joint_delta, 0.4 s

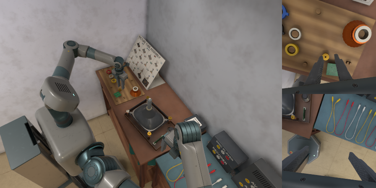R joints 123 76 -80 129 -55 116 -118, 348 -399 379, 0 0 -100, 0 -100 0, 128. L joints 97 58 -111 108 89 -74 62, 564 362 68, 0 0 -100, 23 -97 0, 35. Torso joints 634. Base. Camera 54 -508 1144, 42 50 -76, 78 -63 2

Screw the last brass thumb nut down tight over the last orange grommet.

L482515495503483514512500 B500500500
